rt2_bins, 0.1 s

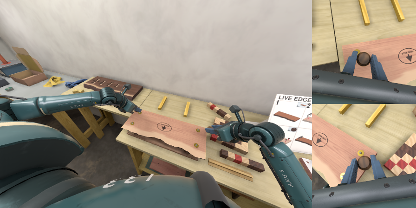R 491 -106 147, 46 49 -74, 73 -69 -1, 32. L 481 304 148, 59 -24 -77, -39 -92 -1, 32. Base. Camera 107 32 576, 70 28 -66, 38 -93 0

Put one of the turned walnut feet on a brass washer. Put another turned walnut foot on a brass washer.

0 127 132 121 128 128 128 193 128 132 121 128 128 128 192 128 128 128
